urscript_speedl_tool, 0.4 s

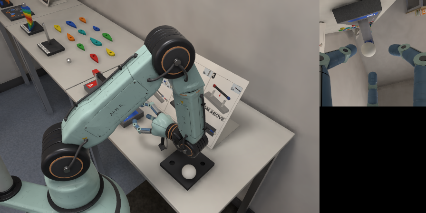R -66 706 681, -70 18 69, -58 -70 -41, 62, tips 0 -39 147, 33 19 147, -34 19 147. Base. Camera 820, 0 70 72, 100 0 0

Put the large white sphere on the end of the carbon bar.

speedl(in_tool([0.047, 0.000, -0.168, 0.49, 0.92, -0.45]), a=5)
rq_move(144)
set_thumb([0.000, 0.000, 0.000])
set_index([0.000, 0.000, 0.000])
set_middle([0.000, 0.000, 0.000])
set_base([0.000, 0.000, 0.000])
